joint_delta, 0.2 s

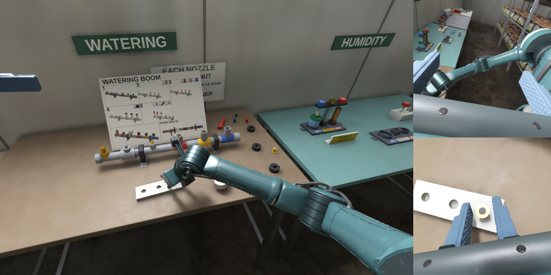R joints 45 21 -58 90 -148 65 27, 568 -38 45, 53 28 -80, 47 -88 0, 28. L joints 42 28 5 116 -59 88 -23, 362 141 449, -8 -99 -7, -100 8 0, 110. Torso joints 457. Base. Camera 113 -24 548, 77 -22 -60, -28 -96 0

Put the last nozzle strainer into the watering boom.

R500501500503500502501488
